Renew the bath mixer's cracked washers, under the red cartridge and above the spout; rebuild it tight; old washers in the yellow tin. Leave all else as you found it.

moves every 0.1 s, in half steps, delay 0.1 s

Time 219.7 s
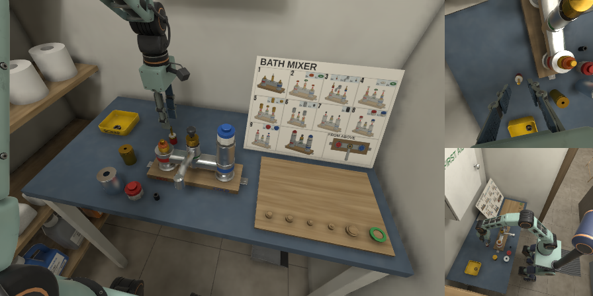C546 R458608387500600500479500402044e449492313

R500554500e494522523
R500558500
R498558501
R500546500500498500500
R500532500
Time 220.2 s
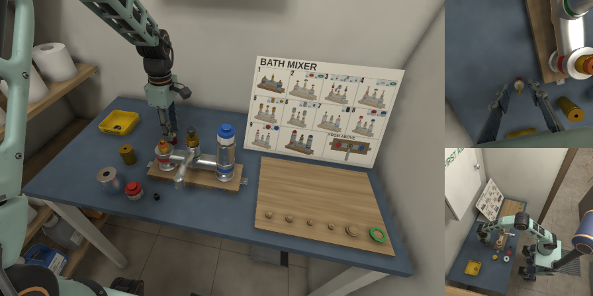C546 R458622387500600500479500402044e449498319

R500516500
hold
hold
hold
R500500500500500500460
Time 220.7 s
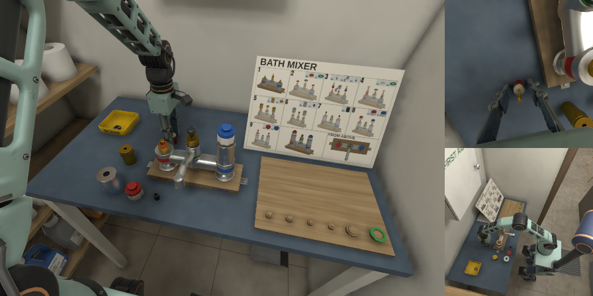C546 R458626387500600500480500402044e449499320

R500500500500500500460
R499500498500500500460
R499500498500500500465
hold
hold
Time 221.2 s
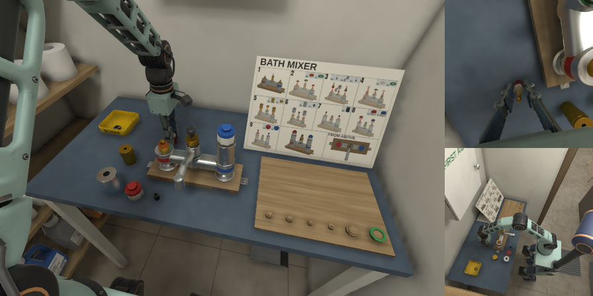C546 R458626387500600500480500402025e449499320

R500488500
R500468500
R501442492
R502418482
R502408464
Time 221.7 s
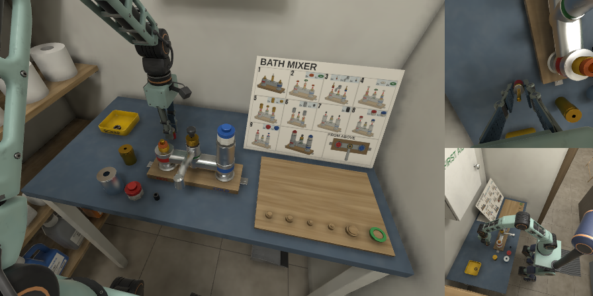C546 R458614385500600501480500402025e449493313

R502408450
R504418436
R505428426
R504442419
R505458416
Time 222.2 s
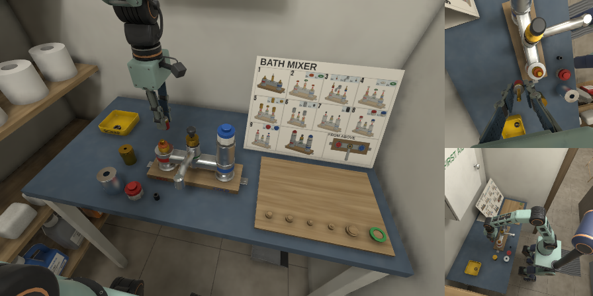C546 R459593368500600501480501402025e449478291

R502482430
R501506456
R502518482
hold
hold
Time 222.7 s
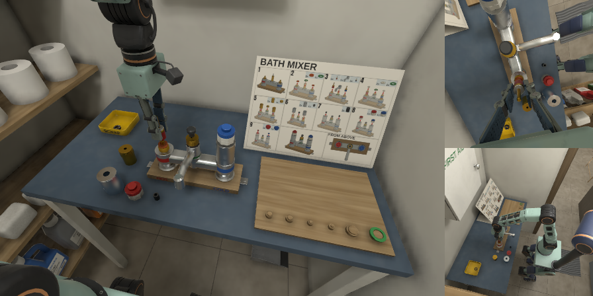C546 R460592357500600500480500402025e449475283

hold
hold
R499512498
R499522498
R500524500
R498520501
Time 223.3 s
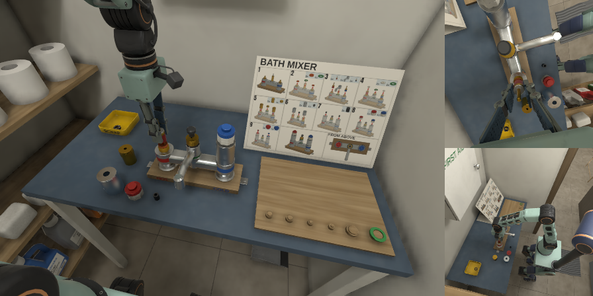C546 R460595357500600500480500402025e449475285

R500512500
hold
hold
hold
R500500500500502500529
R500498500
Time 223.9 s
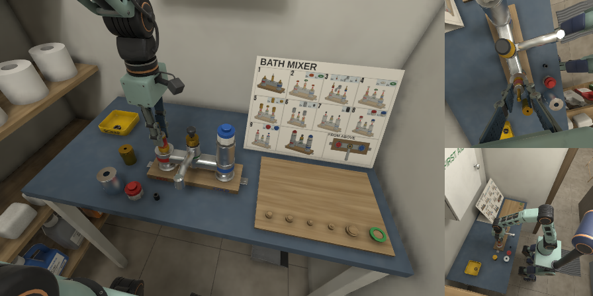C546 R460597357500600500480500402025e449476286

R500498500500500500500
R500494500
R500478500
R498460501
R491456501
